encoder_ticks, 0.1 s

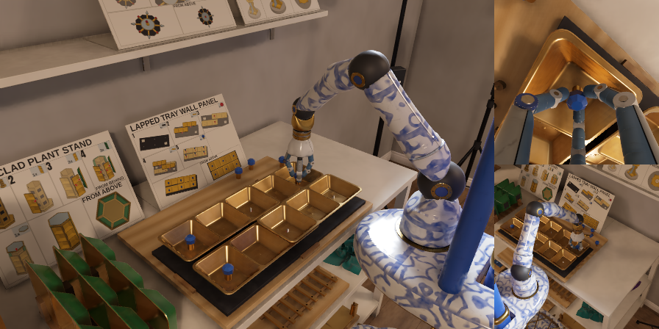R joints -23 36 -34 105 26 48 150, 516 -23 71, 0 0 -100, -99 -12 0, 27, tips 0 -21 146, 21 8 146, -16 13 147. Torso joints 520. Base. Camera -181 977 810, 59 -63 -50, -72 -69 1
1788,2453,1666,3238,2341,2590,3753,27,0,-21,146,21,8,146,-16,13,147,520,0,0,2048

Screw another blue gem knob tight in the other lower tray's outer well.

1788,2453,1666,3239,2342,2589,3755,32,0,-25,146,23,11,146,-20,15,147,519,0,0,2048
